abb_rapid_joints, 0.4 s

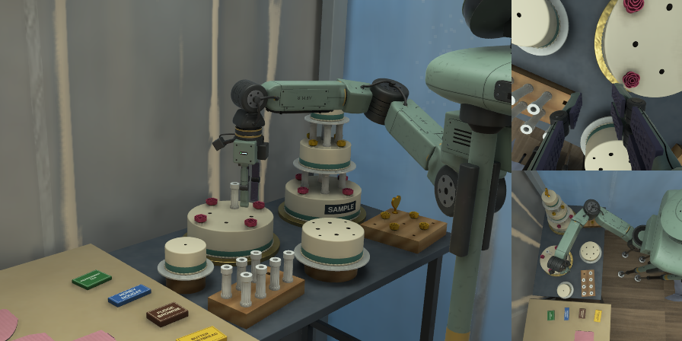R joints 16 109 -84 98 -72 93 38, 643 288 192, 2 -1 -100, 70 -71 2, 38. Torso joints 611. Base. Camera -648 1083 727, 81 -51 -30, -53 -85 2
MoveAbsJ [16.4,108.7,-84.2,97.9,-71.7,93.2,38.2], vmax, fine, tool0;
g_MoveTo 38.3;
Set_torso [611.0];
Set_base [0.0,0.0,0.0];

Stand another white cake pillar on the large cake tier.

MoveAbsJ [11.6,108.8,-85.3,109.3,-71.1,88.2,53.5], vmax, fine, tool0;
